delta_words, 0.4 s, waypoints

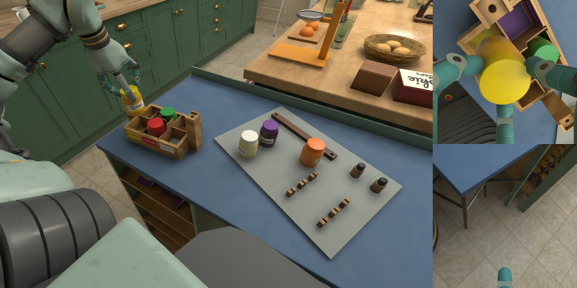R 508 321 -138, -2 57 82, 99 15 -8, 142, tips 0 -82 147, 71 41 147, -71 41 147. L -251 337 535, 13 97 19, 49 -23 84, 44, tips 0 29 146, 27 -16 146, -25 -15 147. Base. Head 38 46. Camera 520, 0 72 69, 100 0 0

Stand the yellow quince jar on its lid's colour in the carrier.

R right 1 tipaway 0 L right 2 down 41 tipnear 2 tipleft 1 close 15t500486495i481511491m518511491 B500500500
